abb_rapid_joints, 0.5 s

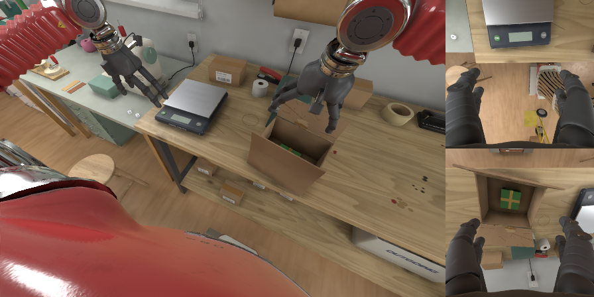R joints 99 21 -87 108 85 -87 -4, 465 0 283, 24 8 -97, -3 100 8, 126, tips 18 -74 147, 18 74 147, -18 74 147, -18 -74 147. L joints -2 78 16 119 -94 98 -65, 380 465 240, 15 -6 -99, -3 -100 6, 126, tips 18 74 147, 18 -74 147, -18 -74 147, -18 74 147. Torso joints 554. Camera 81 32 588, 52 26 -81, 45 -89 0
T_ROB_R: MoveAbsJ [98.9,21.3,-87.5,108.1,85.1,-87.4,-3.7], vmax, fine, tool0;
T_ROB_R: g_MoveTo 126.1;
T_ROB_R: Set_thumb [18.4,-73.8,146.7];
T_ROB_R: Set_index [18.4,73.7,146.7];
T_ROB_R: Set_middle [-18.4,73.7,146.7];
T_ROB_R: Set_ring [-18.4,-73.6,146.7];
T_ROB_L: MoveAbsJ [-1.8,78.3,16.4,118.7,-94.4,98.1,-65.4], vmax, fine, tool0;
T_ROB_L: g_MoveTo 126.1;
T_ROB_L: Set_thumb [18.4,74.0,146.6];
T_ROB_L: Set_index [18.4,-74.1,146.5];
T_ROB_L: Set_middle [-18.4,-74.1,146.5];
T_ROB_L: Set_ring [-18.4,74.1,146.5];
Set_torso [553.9];

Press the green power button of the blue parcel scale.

T_ROB_R: MoveAbsJ [92.8,45.9,-94.6,132.0,58.2,-75.4,-1.2], vmax, fine, tool0;
T_ROB_L: MoveAbsJ [-7.6,66.7,20.0,117.3,-105.1,88.3,-74.6], vmax, fine, tool0;
Set_torso [552.3];
